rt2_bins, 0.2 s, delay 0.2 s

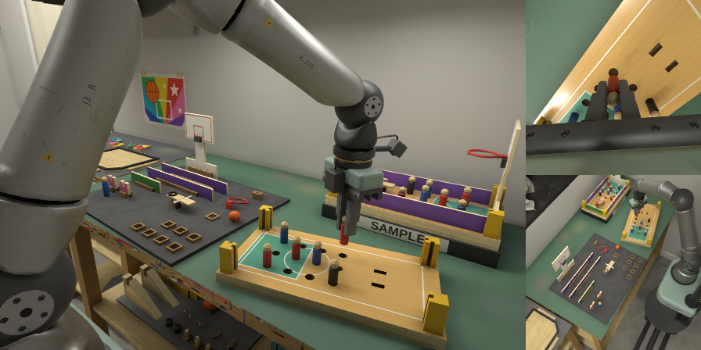R 484 -210 935, 0 0 -100, -52 -85 0, 15. Base. Camera -36 -403 1221, 76 56 -33, 60 -80 1

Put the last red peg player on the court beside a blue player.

0 128 128 123 128 128 128 255 128 128 128
